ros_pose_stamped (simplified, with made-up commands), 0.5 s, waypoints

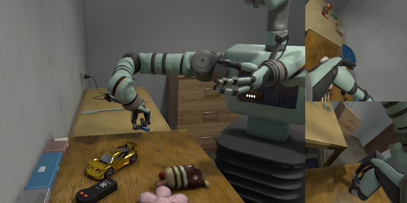R 307 -367 33, 1 -1 -100, -98 20 -1, 2, tips 14 27 90, 17 47 91, 6 37 58. L 450 -29 297, 41 -90 14, -87 -34 37, 81, tips 13 10 103, 18 -89 104, 3 -89 105. Camera 1019 190 397, -78 -56 -27, -58 81 0
right_pose: {position: {x: 0.3069, y: -0.3675, z: 0.0328}, orientation: {x: -0.633, y: 0.774, z: -0.004, w: 0.001}}
right_gripper: {position: 0.0022}
right_thumb: {thumb_x: 0.0138, thumb_y: 0.0273, thumb_z: 0.0896}
right_index: {index_x: 0.0172, index_y: 0.0475, index_z: 0.0909}
right_middle: {middle_x: 0.0057, middle_y: 0.0368, middle_z: 0.0576}
left_pose: {position: {x: 0.4499, y: -0.0289, z: 0.2971}, orientation: {x: 0.608, y: -0.242, z: 0.549, w: 0.520}}
left_gripper: {position: 0.0806}
left_thumb: {thumb_x: 0.0127, thumb_y: 0.0102, thumb_z: 0.1033}
left_index: {index_x: 0.0178, index_y: -0.0890, index_z: 0.1043}
left_middle: {middle_x: 0.0034, middle_y: -0.0894, middle_z: 0.1053}

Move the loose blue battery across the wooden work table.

right_pose: {position: {x: 0.3146, y: -0.3373, z: 0.0574}, orientation: {x: -0.749, y: 0.663, z: -0.003, w: -0.003}}
right_gripper: {position: 0.0000}
right_thumb: {thumb_x: 0.0162, thumb_y: 0.0409, thumb_z: 0.0833}
right_index: {index_x: 0.0176, index_y: 0.0346, index_z: 0.0833}
right_middle: {middle_x: 0.0057, middle_y: 0.0368, middle_z: 0.0537}
left_pose: {position: {x: 0.4503, y: -0.0281, z: 0.2971}, orientation: {x: 0.607, y: -0.242, z: 0.549, w: 0.521}}
